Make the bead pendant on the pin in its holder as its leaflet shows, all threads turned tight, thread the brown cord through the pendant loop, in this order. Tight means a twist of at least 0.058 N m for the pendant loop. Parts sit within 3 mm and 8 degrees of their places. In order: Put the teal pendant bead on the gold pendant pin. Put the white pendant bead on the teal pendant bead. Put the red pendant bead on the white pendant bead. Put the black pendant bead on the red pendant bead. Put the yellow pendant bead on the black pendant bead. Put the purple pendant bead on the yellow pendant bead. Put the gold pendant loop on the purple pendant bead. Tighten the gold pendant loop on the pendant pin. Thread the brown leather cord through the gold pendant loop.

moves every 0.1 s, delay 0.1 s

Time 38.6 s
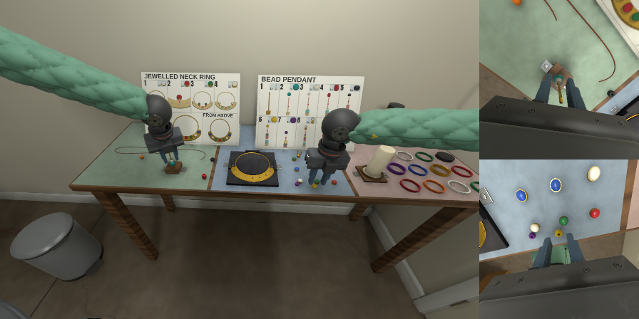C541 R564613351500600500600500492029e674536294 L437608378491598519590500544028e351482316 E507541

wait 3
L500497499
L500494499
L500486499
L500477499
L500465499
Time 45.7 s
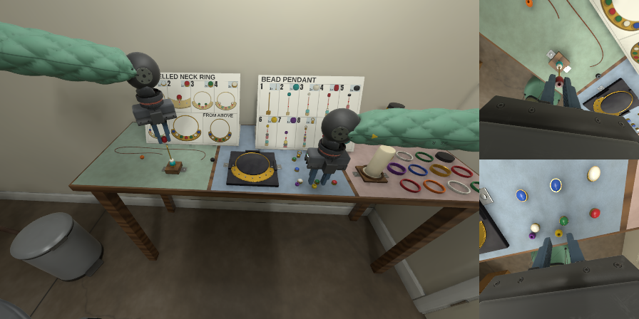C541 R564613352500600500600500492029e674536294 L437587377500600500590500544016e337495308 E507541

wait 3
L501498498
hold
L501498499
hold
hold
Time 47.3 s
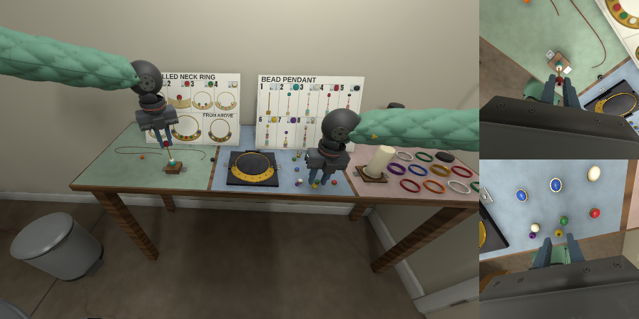C541 R564613352500600500600500492029e674536294 L437592377500600500590500544016e337495310 E507541

L500524499e505509514
L501525499e505511515
L500522499
L500515499
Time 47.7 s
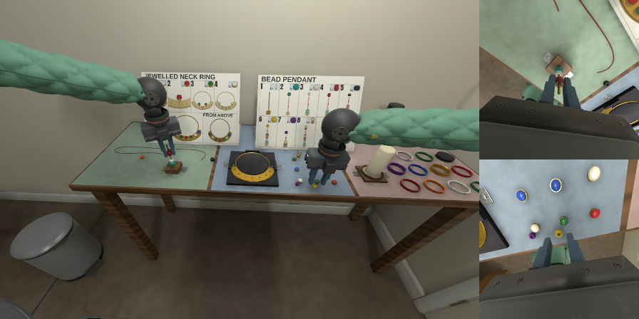C541 R564613352500600500600500492029e674536294 L437602377500600500590500544016e338498314 E507541

L500506498
hold
hold
hold
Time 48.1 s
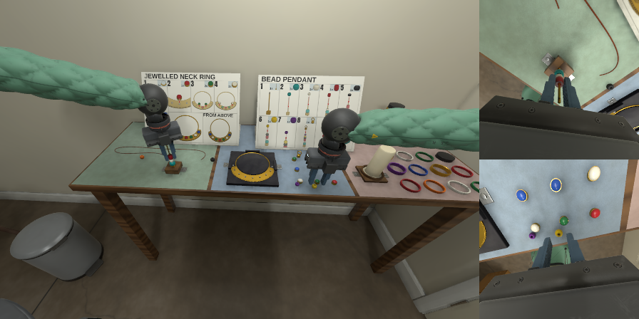C541 R564613351500600500600500492029e674536294 L437605376500600500590500544016e339500315 E507541

L501499499500500500514
hold
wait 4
L500497499
L500493499
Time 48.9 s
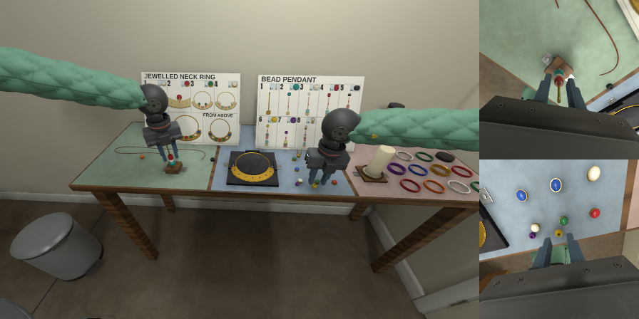C541 R564613351500600500600500492029e674536294 L437606376500600500590500544030e339500315 E507541

L500485499
L500475499
L500462499
L503454500500500500503e502488493
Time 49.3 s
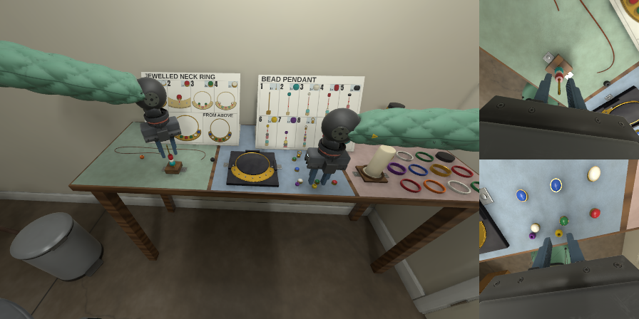C541 R564613351500600500600500492029e674536294 L437600376500600500590500544030e338498313 E507541

L514464504e512486506
L526483509e526484523
L539505514e539485539
L547520517e548489548
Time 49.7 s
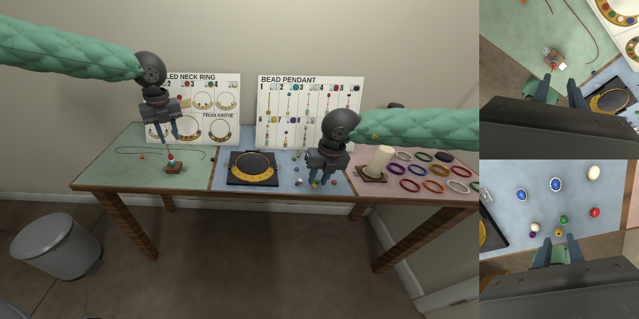C541 R564613352500600500600500492029e674536294 L443586379500600500590500544033e342492313 E507541

L548526517e550496549
L545527515e548501546
L539530512e544507542
L531532510e539512537
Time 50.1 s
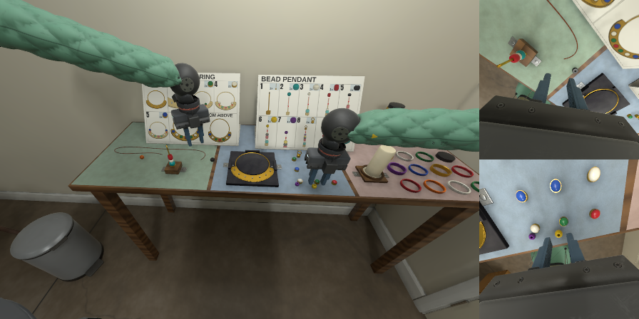C541 R564613351500600500600500492029e674536294 L463597386500600499590501544033e361488331 E507541

L519532506e526515528
L509530503e518516522
L502521500e510513514
L500510500e506509509
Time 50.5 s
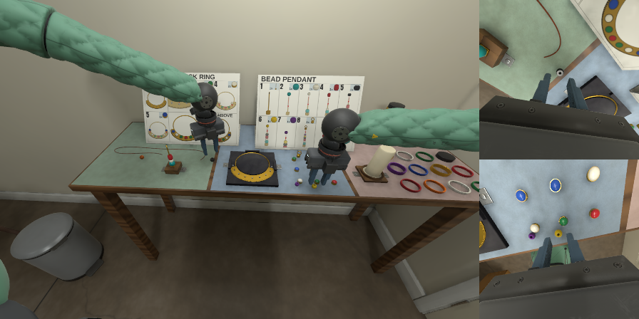C541 R564613351500600500600500492029e673536294 L472611389500600500590501544033e373492342 E507541

L499503499e504507506
L499500499e503505505
Le503506505
hold
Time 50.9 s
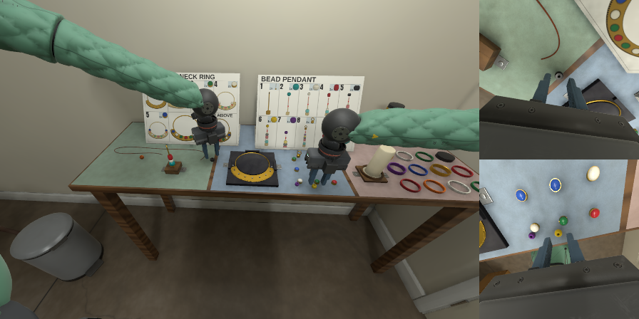C541 R564613351500600500600500492029e674536294 L472614389500600500590500544033e374493343 E507541

hold
hold
hold
L498499499
hold
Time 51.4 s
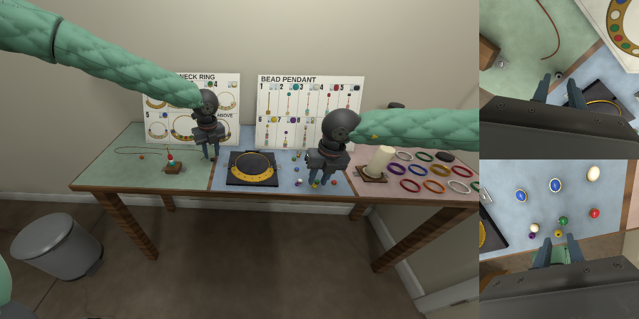C541 R564613351500600500600500492029e674536294 L472614389500600500590500544033e373493343 E507541

hold
hold
L499504499
L499509498
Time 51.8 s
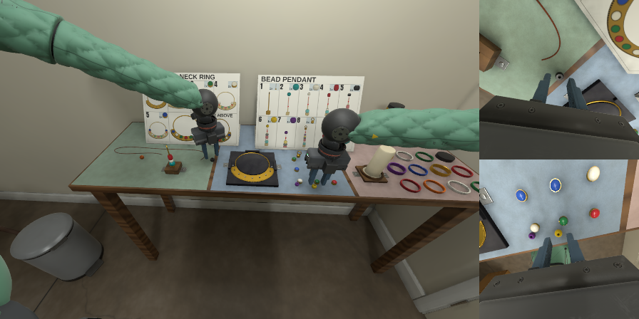C541 R564613351500600500600500492029e674536294 L472614389500600500590500544033e373493343 E507541

L499512498
L500510499
L500506499
hold
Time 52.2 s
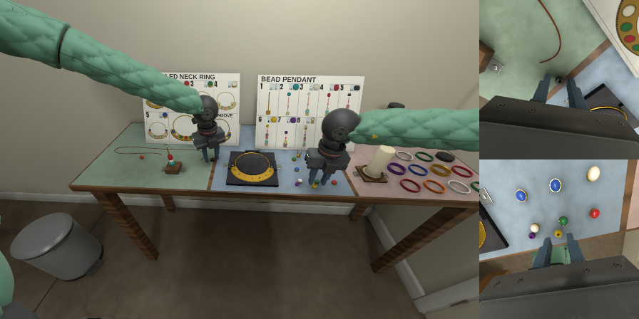C541 R564613351500600500600500492029e674536294 L472619389500600500590500544033e374495345 E507541

L499499499
L499499499500500500477
hold
hold
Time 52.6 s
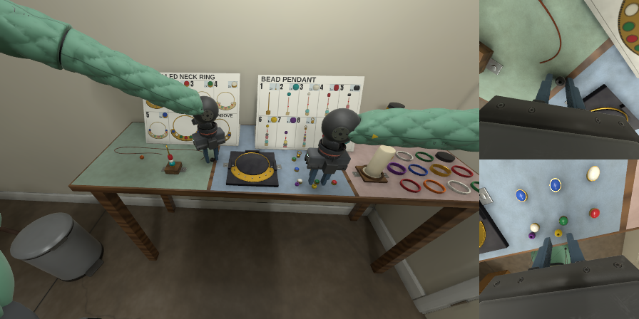C541 R564613351500600500600500492029e674536294 L472619389500600500590500544018e374495345 E507541

hold
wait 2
L499496499
L499494499
L500488499
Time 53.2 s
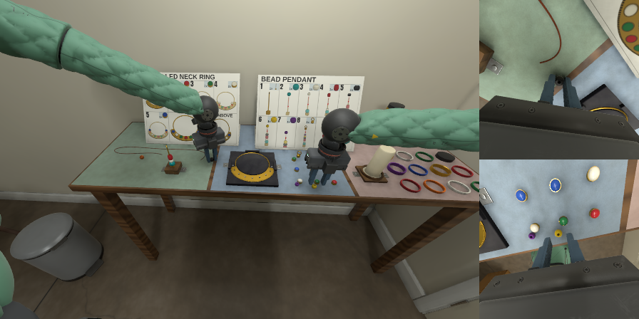C541 R564613351500600500600500492029e674536294 L472619389500600500590500544017e374495345 E507541

L500480499
L498469499
L497460498e493490489
L496451497e491488486
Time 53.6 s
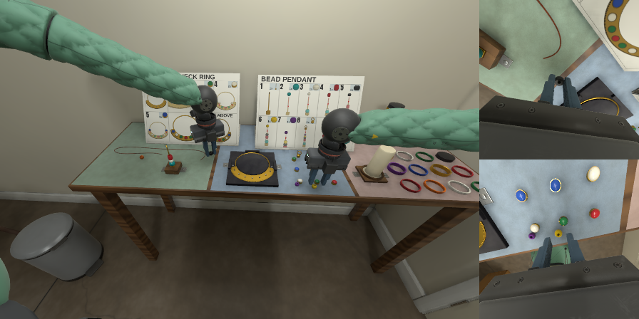C541 R564613351500600500600500492029e674536293 L471609388500600500590500544017e372492342 E507541

L492447497e489486483
L482451494e482489478
L471461490e474496475
L459474485e465504471
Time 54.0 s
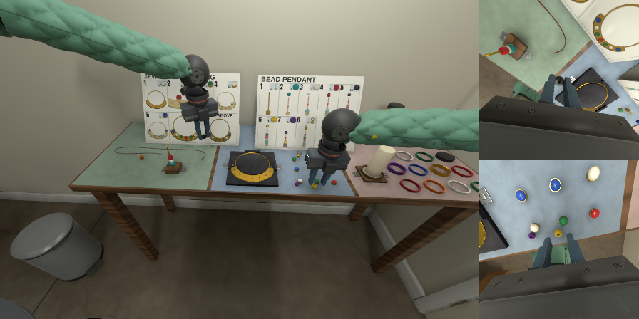C541 R564613351500600500600500492029e673536294 L466588387500600500590500544017e365485332 E507541

L451486482e460511469
L449495482e459517469
L452499483e464520472
L464504487500500501500e474517480
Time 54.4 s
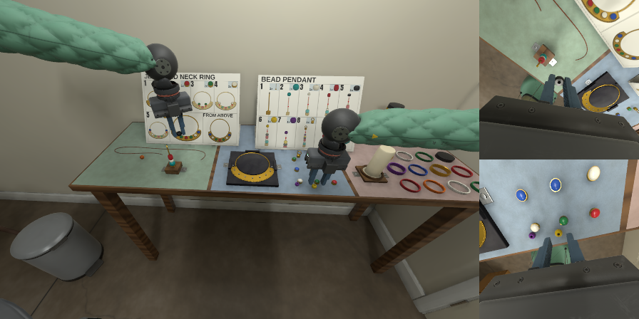C541 R564613351500600500600500492029e674536294 L446583380501600500590499544017e346488316 E507541

L475507491e484514489
L488507495
L496505497
L499503498
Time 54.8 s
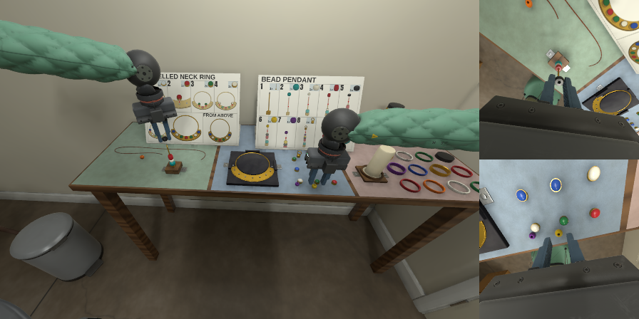C541 R564613352500600500600500492029e674536294 L437586377500600500590500544017e337495309 E507541

L500500499
hold
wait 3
L501498499
L502498499
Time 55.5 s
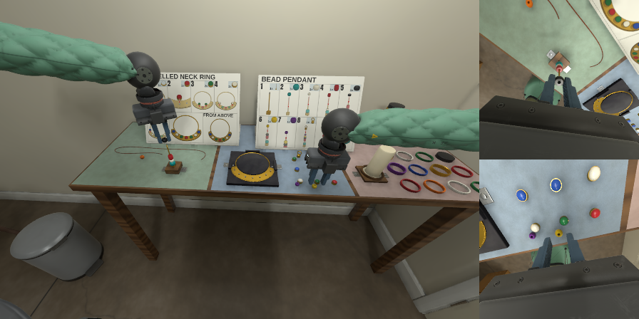C541 R564613352500600500600500492029e674536294 L437587377500600500590500544017e337495309 E507541

hold
hold
hold
L501501498
L501504497
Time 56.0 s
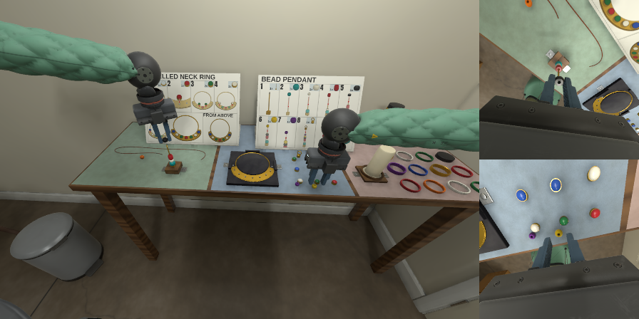C541 R564613352500600500600500492029e674536294 L437587377500600500590500544017e337495309 E507541

L501506498
L501505498
L501505498
L500505499
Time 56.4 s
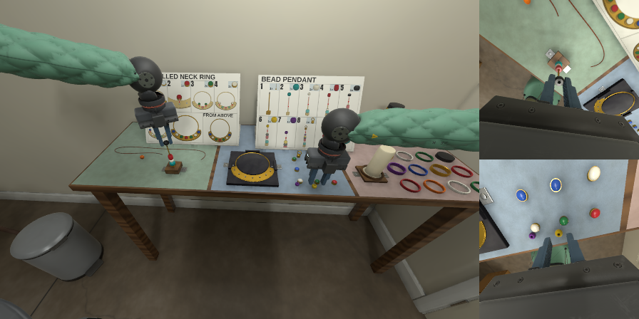C541 R564613352500600500600500492029e674536294 L438589377500600500590500544017e337495310 E507541

L500506499
L500509499
L500515499
L500520499
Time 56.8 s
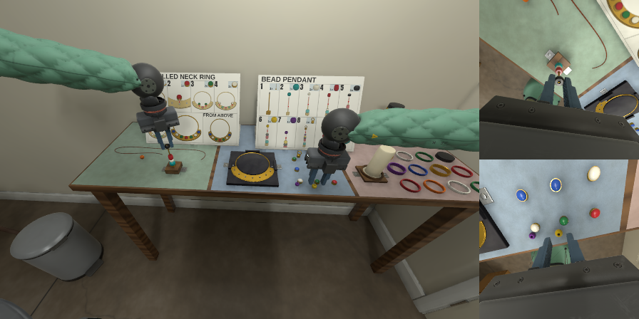C541 R564613352500600500600500492029e674536294 L437594377500600500590500544017e338496311 E507541

L500518499
L501512499
L501505498e503506508
L500501498
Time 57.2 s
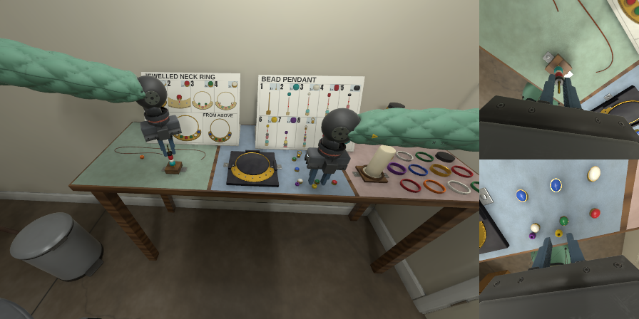C541 R564613351500600500600500492029e674536294 L438601377500600500590500544017e339497313 E507541

hold
hold
R500505499 L501498499500500500513
R500512499e498504505
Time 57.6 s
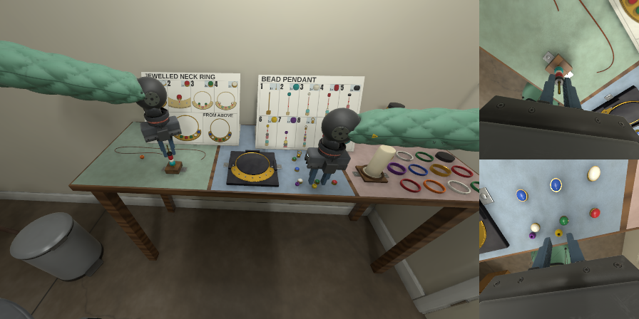C541 R564613352500600500600500492029e674536294 L437601376500600500590500544017e338499314 E507541

R500515499
R500513500
R501508499 L500499499
hold
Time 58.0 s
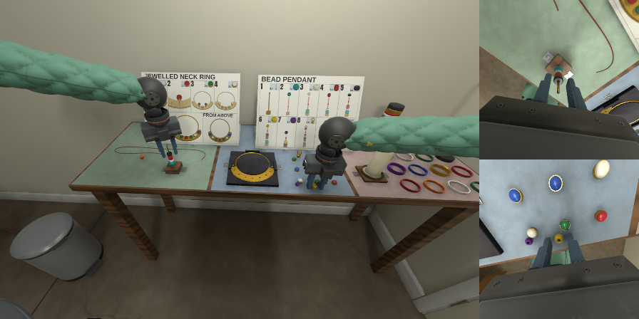C541 R564619352500600500600500492029e673538295 L438601376500600500590500544030e338499314 E507541

hold
R500498499501500500479
hold
hold
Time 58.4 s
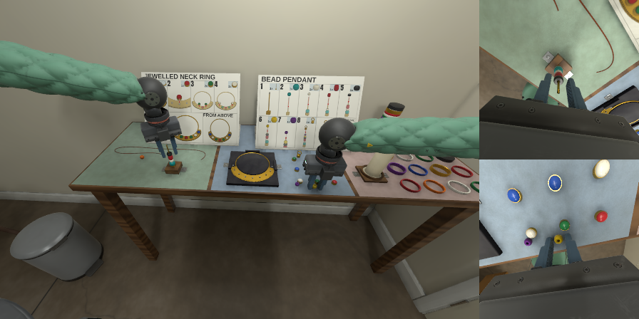C541 R564619352500600501600500492015e674538295 L438601377500600500590500544030e338499314 E507541

hold
R500499499
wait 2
R500497499 L500493499
R500494499 L500486499
R499487499 L500474499
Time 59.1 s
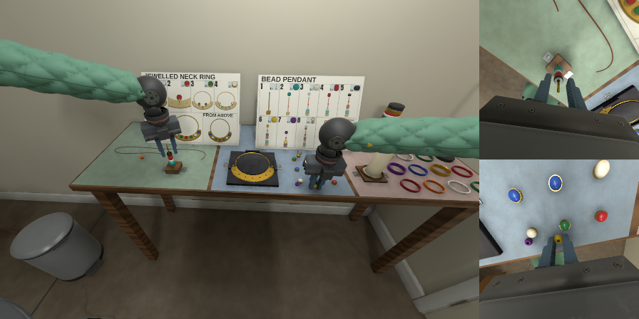C541 R564619351500600501600500492015e674538295 L438600376500600500590500544030e338498313 E507541

R497480500500499500500 L499464498
R486476502500498500500 L492460493
R472475504500497500500e480485526 L483463487e485503478
R459475507500495500500e471483537 L471476480e475516471
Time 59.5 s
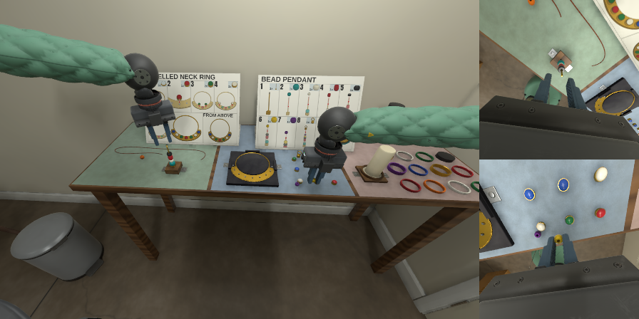C541 R559611352500600501600500494015e672535296 L435585375500600501590500544030e335495307 E507541

R452475508500494500500e466485541 L461490474e468528465
R449476508499494500500e461485542 L457495471e465537460
R450476508500494500500e460486540 L458496470e467544459
R450476508500493501500e459487537 L459496470e470552461
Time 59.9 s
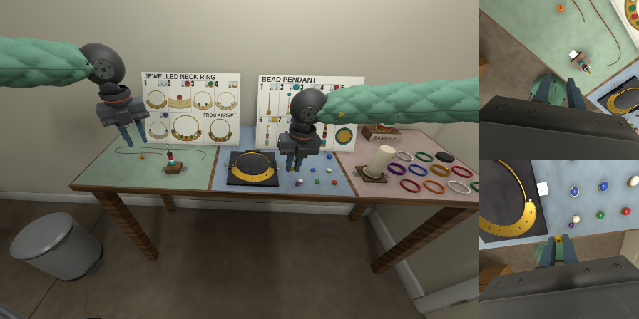C541 R540601356501600500600499503015e659527313 L419580364500600501590499544030e321507290 E507541

R450476508500493501500e457487536 L459495470e473563462
R453479508500494501500e457489532 L462496473
R454481508500495501500 L463496473
R454483508500495500500 L465496475
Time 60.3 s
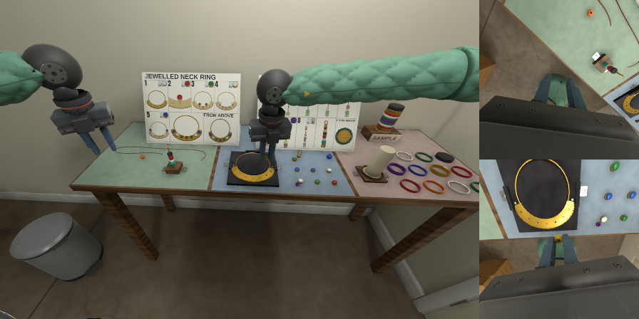C541 R519591361500600500599500512015e642520328 L402579353501600501590499544030e309536272 E507541

R451484508501494500500e452491528 L468496476
R447485509501493500500e448492528 L475497481
R447487509500494501500e448496526 L484497488
R448491509500494501500e447499524 L492497493
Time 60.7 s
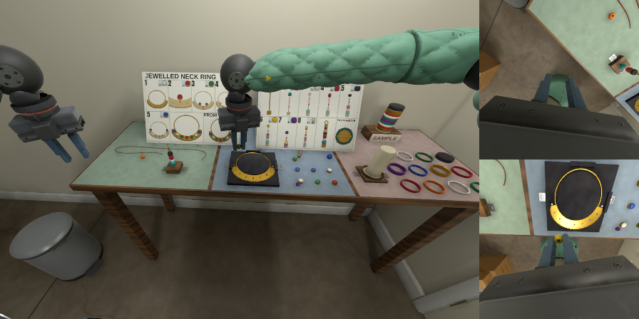C541 R497585365500600500598500522015e623516339 L390578345501600501590499544030e307567262 E507541

R448493508501494501500e446501522
R446495508501493501500e443504521
R444496509500494500500e442504519
R446498509500494500500e442506516
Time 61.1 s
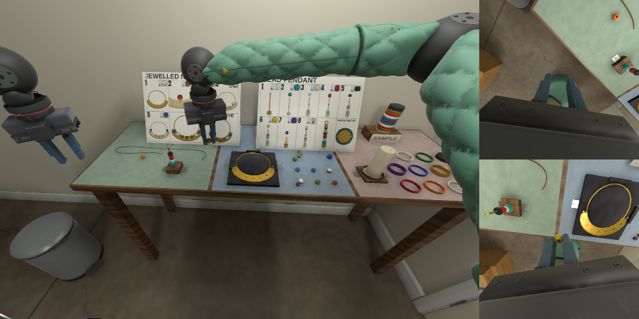C541 R473583370500600500595500531015e600515348 L388578343500600500590500544030e307570260 E507541

R444499509501494501500e441508514
R448499508501494501500e446507510
R450499508501494501500
R461501506501495501500
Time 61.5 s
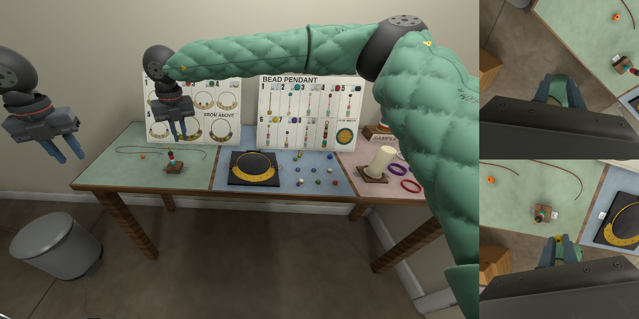C541 R450583374500600499592500539015e577516354 L389578343500600500590500544030e307570260 E507541

R472505504500496500500
R485507503500497500500
R494506501
R499503499501499501500
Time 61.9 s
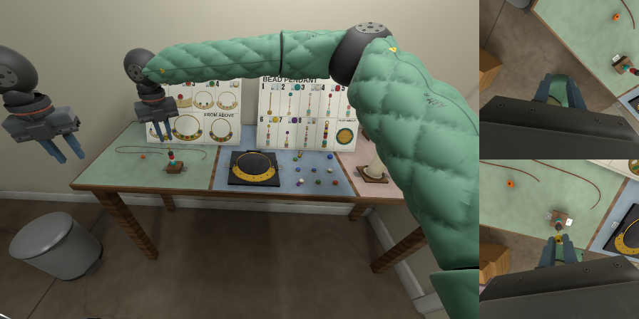C541 R439586376500600499590500544015e564519356 L389578343500600500590500544030e308569261 E507541

hold
hold
hold
hold
hold
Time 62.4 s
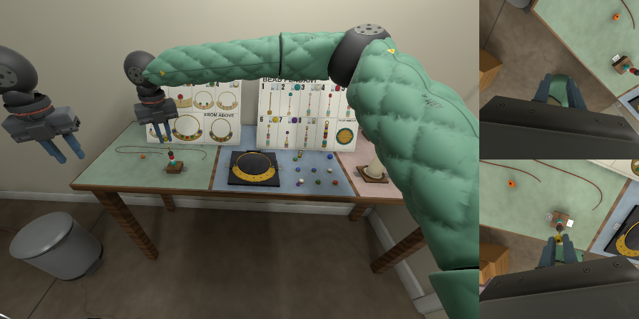C541 R439586376500600500590500544015e564519356 L389578343500600500590500544030e307570261 E507541

hold
R502498499
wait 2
R501499498
hold
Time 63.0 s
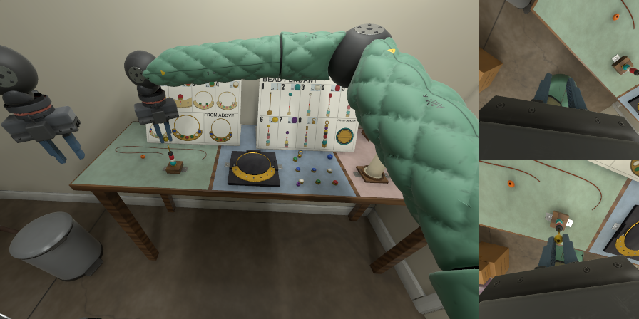C541 R439586376500600500590500544015e564519356 L389578343500600500590500544030e307570261 E507541

hold
R501502499
R502505498
R502506498
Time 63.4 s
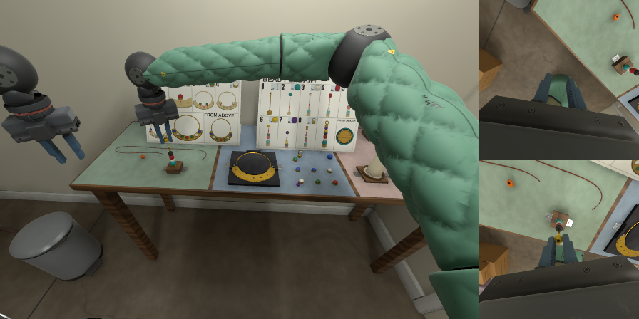C541 R439587376500600500590500544015e564520356 L389578343500600500590500544030e307570261 E507541

R501506498
R501506498
R501507499
R501510499
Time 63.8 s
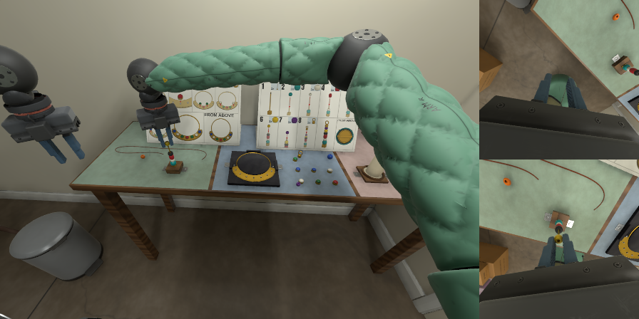C541 R439591376500600500590500544015e564521356 L389578343500600500590500544030e307570261 E507541

R501514499
R501515499
R501512499
R501506498
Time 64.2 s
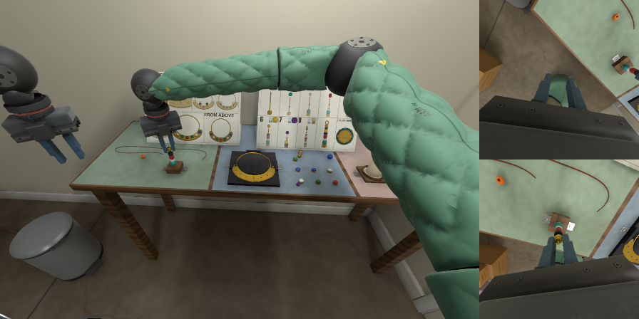C541 R439597376500600500590500544015e564525357 L389578343500600500590500544030e307570261 E507541

hold
hold
hold
R501498499500500500513
hold
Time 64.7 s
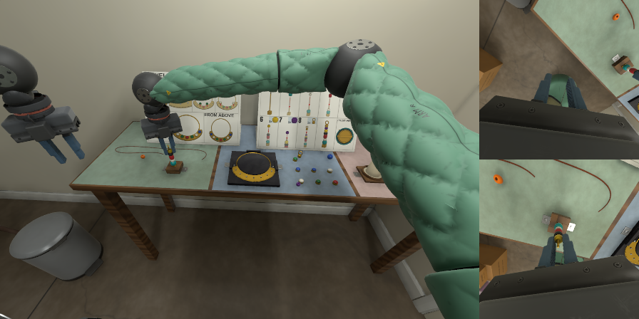C541 R440598375500600500590500544015e564526357 L389578343500600500590500544030e307570261 E507541

hold
hold
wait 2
R500497499
R500494499
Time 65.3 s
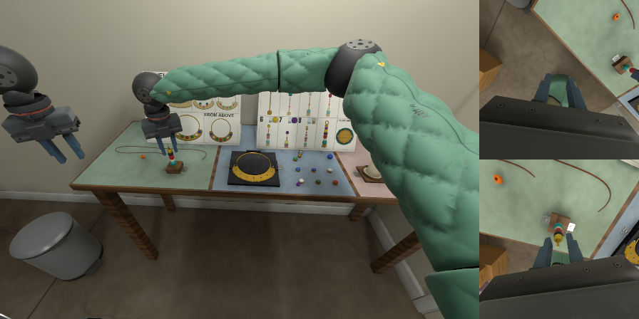C541 R440598375500600500590500544028e564526357 L389578343500600500590500544030e307570261 E507541

R501486499e495494499
R502477499
R504467498
R510465497500501500500
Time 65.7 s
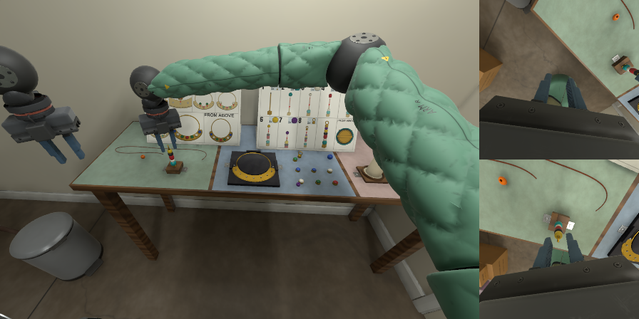C541 R440593375500600500590500544028e564522356 L389578343500600500590500544030e307570260 E507541

R527476495500506500500
R544493492500512500500
R552503490500514500500e544498495
R552506490500513500500e544499493
